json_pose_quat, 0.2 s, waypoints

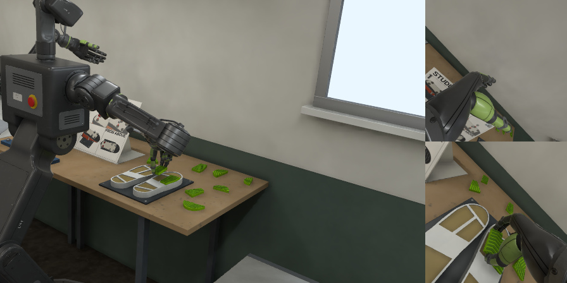R 369 -244 873, 2 1 -100, 99 17 2, 61, tips 15 9 124, 23 83 125, 6 85 126, -10 43 56, -22 41 51. L 517 269 1263, 43 -89 -16, -78 -45 43, 96, tips 15 12 123, 21 -106 124, 4 -106 125, -13 -107 122, -28 -104 102. Base. Camera -969 -1342 1545, 80 51 -30, 56 -82 9
{"right": {"position": [0.369, -0.244, 0.873], "rotation": [0.007, 0.646, 0.763, 0.009], "gripper": 0.061, "thumb": [0.015, 0.009, 0.124], "index": [0.023, 0.083, 0.125], "middle": [0.006, 0.085, 0.126], "ring": [-0.010, 0.043, 0.056], "little": [-0.022, 0.041, 0.051]}, "left": {"position": [0.517, 0.269, 1.263], "rotation": [0.460, 0.717, -0.253, 0.459], "gripper": 0.096, "thumb": [0.015, 0.012, 0.123], "index": [0.021, -0.106, 0.124], "middle": [0.004, -0.106, 0.125], "ring": [-0.013, -0.107, 0.122], "little": [-0.028, -0.104, 0.102]}, "base": [0.000, 0.000, 0.000]}

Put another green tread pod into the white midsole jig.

{"right": {"position": [0.370, -0.250, 0.871], "rotation": [0.007, 0.673, 0.740, 0.008], "gripper": 0.046, "thumb": [0.015, 0.026, 0.123], "index": [0.023, 0.077, 0.124], "middle": [0.006, 0.074, 0.123], "little": [-0.021, 0.041, 0.052]}, "left": {"position": [0.517, 0.270, 1.263], "rotation": [0.459, 0.717, -0.253, 0.459]}, "base": [0.001, 0.000, 0.000]}
